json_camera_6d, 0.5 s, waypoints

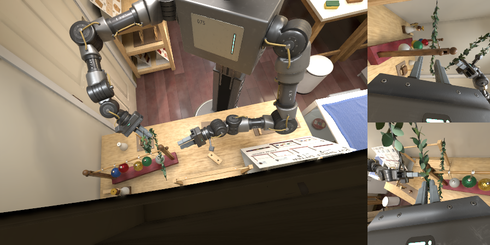R -167 64 820, 71 60 37, -68 71 16, 7. L -12 115 893, -91 42 6, -32 -58 -75, 30. Base. Camera 1104, -14 -37 -92
{"right": {"position": [-0.167, 0.064, 0.820], "rotation": [0.166, 0.367, -0.915, -0.681, 0.714, 0.162], "gripper": 0.007}, "left": {"position": [-0.012, 0.115, 0.893], "rotation": [0.276, 0.699, -0.660, -0.320, -0.580, -0.749], "gripper": 0.030}, "base": [0.000, 0.000, 0.000]}

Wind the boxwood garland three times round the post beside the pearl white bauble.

{"right": {"position": [-0.149, 0.114, 0.788], "rotation": [0.165, 0.365, -0.916, -0.683, 0.712, 0.161], "gripper": 0.004}, "left": {"position": [-0.047, 0.161, 0.872], "rotation": [0.269, 0.819, -0.506, -0.209, -0.464, -0.861], "gripper": 0.030}, "base": [0.000, 0.000, 0.000]}
